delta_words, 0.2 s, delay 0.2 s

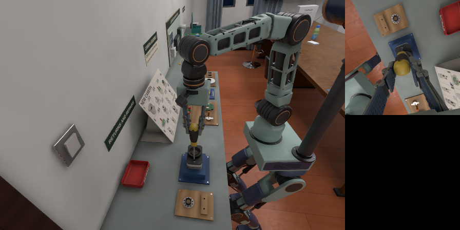R 47 433 473, 1 100 0, -96 1 27, 31. Base. Camera 731, -4 61 79, 100 7 0

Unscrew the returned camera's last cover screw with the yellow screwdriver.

R down 5 cw 3 close 31 B500500500
